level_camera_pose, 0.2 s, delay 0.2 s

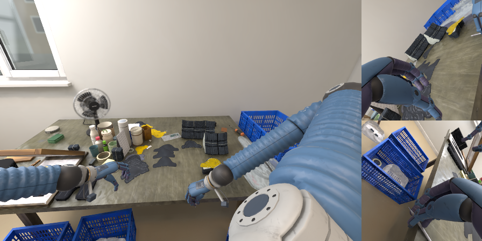R 81 699 490, 0 98 18, -100 0 0, 2, tips 15 32 144, 23 50 142, 6 49 142, -10 43 137. L -276 571 499, 20 94 27, -55 34 -76, 50, tips 15 -9 144, 23 -73 142, 6 -74 142, -10 -74 138. Camera 707, 0 45 89, 100 -1 0
R520675372500598518400500500002t500500500i500500500m500500500r500500500 L431643375520594527445534424050t500500500i500500500m500500500r500500500

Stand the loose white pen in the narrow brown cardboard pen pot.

R520665379495599514400494506000t501510499i499494498m500497498 L431643375520594527444534424050t500500499
